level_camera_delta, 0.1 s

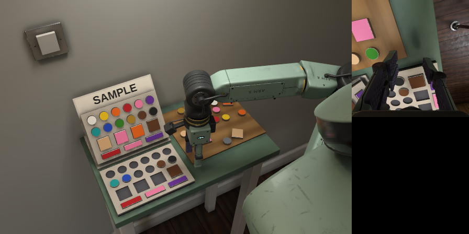R 44 776 606, 0 100 0, 19 0 -98, 44. Base. Camera 833, -1 72 70, 100 1 0

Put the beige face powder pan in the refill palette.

R542500536500512500500
